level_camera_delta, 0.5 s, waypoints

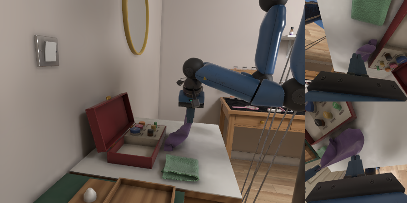R 207 243 999, -11 94 -32, 42 34 84, 2. L 161 243 789, 7 94 33, -98 0 21, 2. Base. Camera 404, 1 21 98, 100 -3 0

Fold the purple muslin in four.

R589557480514501493498 L590558482485501503498 B500500500
